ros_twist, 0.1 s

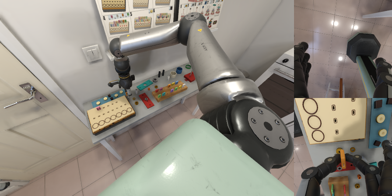R 563 -229 139, 5 -1 -100, 99 -13 5, 1, tips 0 -10 144, 23 80 145, 0 8 146, -23 80 145. L 368 365 260, 0 0 -100, 0 -100 0, 126, tips 0 76 145, 23 -74 147, 0 -74 147, -23 -74 147. Base. Head -37 51. Camera 115 -46 662, 50 -38 -77, -61 -80 0

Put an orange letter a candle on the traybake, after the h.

right_twist: {linear: {x: 0.093, y: 0.275, z: -0.005}, angular: {x: 0.00, y: 0.00, z: 0.00}}
right_gripper: {position: 0.000}
right_thumb: {thumb_x: 0.000, thumb_y: 0.000, thumb_z: 0.000}
right_index: {index_x: 0.000, index_y: 0.000, index_z: 0.000}
right_middle: {middle_x: 0.000, middle_y: 0.000, middle_z: 0.000}
right_ring: {ring_x: 0.000, ring_y: 0.000, ring_z: 0.000}
left_twist: {linear: {x: 0.000, y: 0.000, z: 0.000}, angular: {x: 0.00, y: 0.00, z: 0.00}}
left_gripper: {position: 0.126}
left_thumb: {thumb_x: 0.000, thumb_y: 0.000, thumb_z: 0.000}
left_index: {index_x: 0.000, index_y: 0.000, index_z: 0.000}
left_middle: {middle_x: 0.000, middle_y: 0.000, middle_z: 0.000}
left_ring: {ring_x: 0.000, ring_y: 0.000, ring_z: 0.000}
cmd_vel: {linear: {x: 0.000, y: 0.000}, angular: {z: 0.00}}
head: {pan: 0.00, tilt: 0.00}
